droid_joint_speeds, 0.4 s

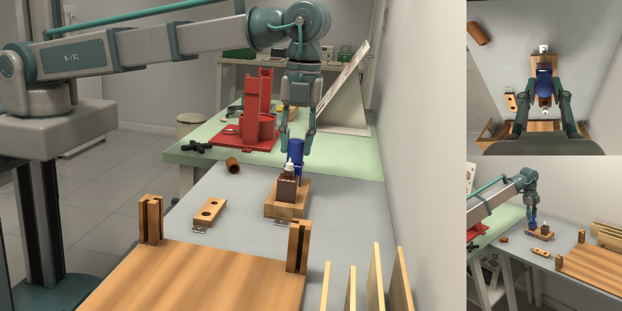R joints 13 101 135 141 0 -101 -103, 755 -160 105, 0 0 -100, 100 1 0, 30. Torso joints 554. Camera 833 -937 345, -24 91 -33, 96 27 4

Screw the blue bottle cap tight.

[0.00, 0.00, 0.000, -0.001, 0.00, 0.01, 2.21, 1.00, 0.000]
